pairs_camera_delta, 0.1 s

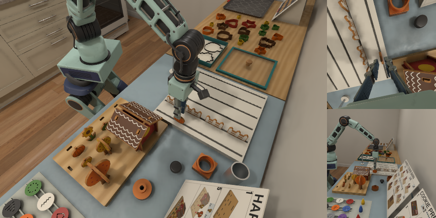R 64 11 646, 0 61 79, -56 66 -50, 22. Base. Camera 609, 0 -61 -79

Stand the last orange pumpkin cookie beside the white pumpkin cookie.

position x=+0 y=+15 z=+19 rotation rx=+0.0 ry=+0.0 rz=+0.0 | base forward=+0 left=+0 turn_left=+0.0
